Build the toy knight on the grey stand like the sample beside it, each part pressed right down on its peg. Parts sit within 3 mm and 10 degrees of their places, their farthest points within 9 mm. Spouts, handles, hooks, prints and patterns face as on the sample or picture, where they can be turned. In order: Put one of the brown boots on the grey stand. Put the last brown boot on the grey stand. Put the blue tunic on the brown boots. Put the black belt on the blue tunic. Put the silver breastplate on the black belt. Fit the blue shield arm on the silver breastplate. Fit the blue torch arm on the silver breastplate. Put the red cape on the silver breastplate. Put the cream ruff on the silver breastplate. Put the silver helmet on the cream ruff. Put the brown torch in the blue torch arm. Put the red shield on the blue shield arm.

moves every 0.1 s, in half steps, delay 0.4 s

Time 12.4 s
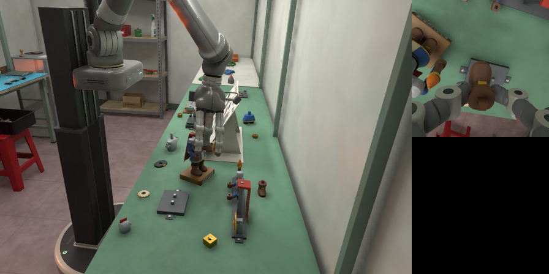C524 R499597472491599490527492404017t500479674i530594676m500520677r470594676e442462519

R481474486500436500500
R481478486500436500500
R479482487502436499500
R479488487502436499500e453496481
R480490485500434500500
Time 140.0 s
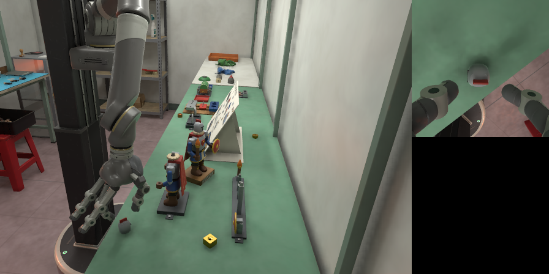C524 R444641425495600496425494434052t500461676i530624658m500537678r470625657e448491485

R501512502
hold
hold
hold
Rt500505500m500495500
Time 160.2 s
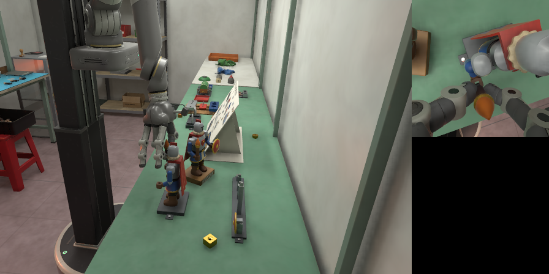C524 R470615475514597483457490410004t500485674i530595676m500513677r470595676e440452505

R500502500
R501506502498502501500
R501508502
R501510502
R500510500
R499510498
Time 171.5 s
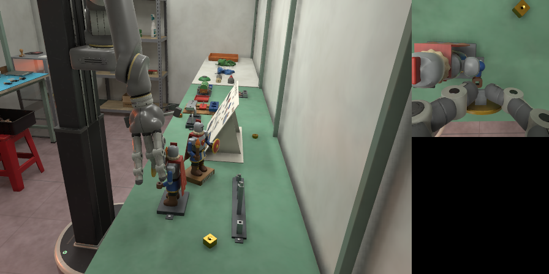C524 R468611446524597490490493401006t500485675i530595676m500515678r470608670e426458492

hold
hold
hold
R501500502498498501500
R503504501497498499500
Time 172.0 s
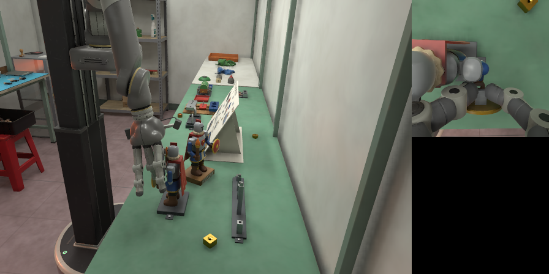C524 R468616446524597490490492401006t500485675i530595676m500515678r470608670e425462489

R503508501
R500510500497500499500
R500510500
R499510503
R500510500502500499500
R500510500502500496500
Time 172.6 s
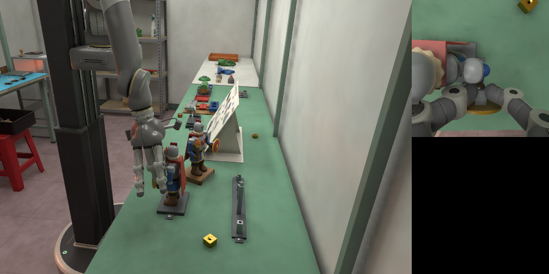C524 R468618446525596488491490401006t500485675i530595676m500515678r470608670e425462488

R500510500501500494500
R501510502501500494500
R502512503502500496500
R505514504
R505516504
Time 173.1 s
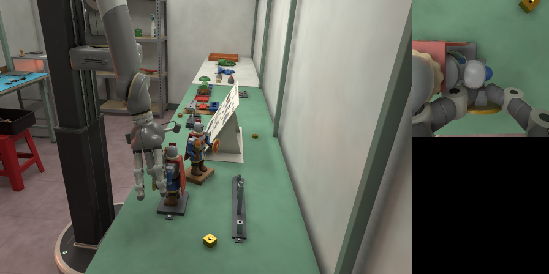C524 R468620445527596489490491401006t500485675i530595676m500515678r470608670e422465486

R506516505t500532482
R507514507
hold
hold
R502506506
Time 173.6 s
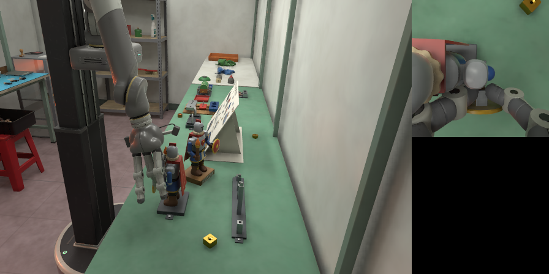C524 R468622445528595489490492401006t500486674i530595676m500515677r470608670e420467484

R499502506501500502500
R499500503
R498500501499500503500
R497500499m500449464
hold
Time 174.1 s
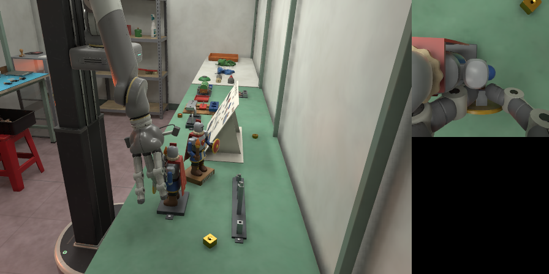C524 R468622446528596489491492401006t500486675i530595676m500515678r470608670e420467484

hold
Rt500517492m500471485
Rt500501500m500499500
Rt500499500m500501500
Rt500498500m500502500
Rt500497499m500502499
Rt500494500i500509496m500504500r500505497
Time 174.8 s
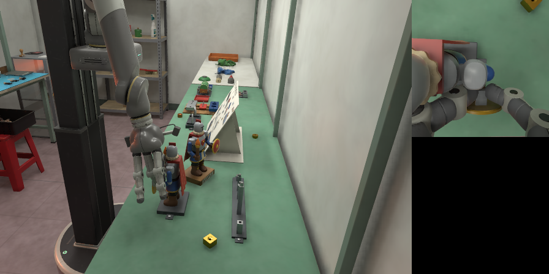C524 R468622446527596489491491401008t500485675i530595676m500516678r470608670e422466485

Rt500492500i500516492m500505500r500508494
Rt500492501i500521488m500503500r500511492
Rt500496501i500519488
Ri500514489r500505496
Ri500509493r500507494
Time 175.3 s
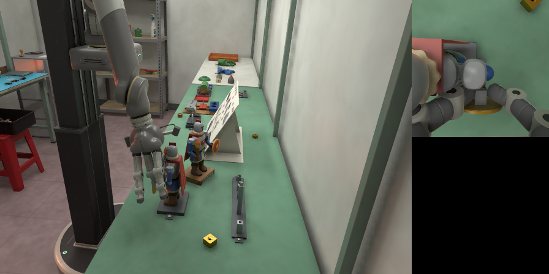C524 R468622446527596489491491401016t500480675i530599674m500520678r470610669e422467485

Rt500501500i500504496r500506495
Ri500505496
hold
hold
Rr500501499
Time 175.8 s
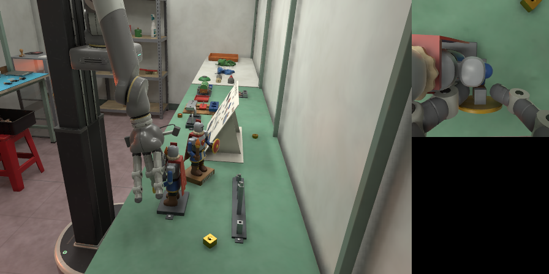C524 R468622446527596489491491401024t500475676i530621661m500522678r470621661e422467485

hold
hold
R500488500t500491500m500509500r500502498
R500472500t500484500m500516500
R499452503
R499434503
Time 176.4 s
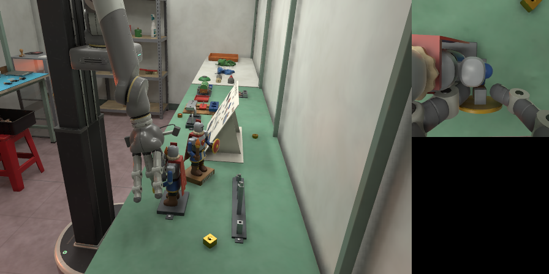C524 R468622446527596489491491401023t500475676i530625657m500522678r470623659e422467485

R500414500
R500400500
R501392502
R500390500e493434568
R500392500e489442566
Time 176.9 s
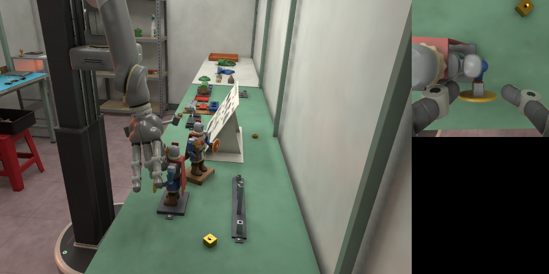C524 R468610446527596489490491401053t500461676i530625657m500537678r470623659e422454493

R500396500
R500410500
R502428499
R502450499
R500468500
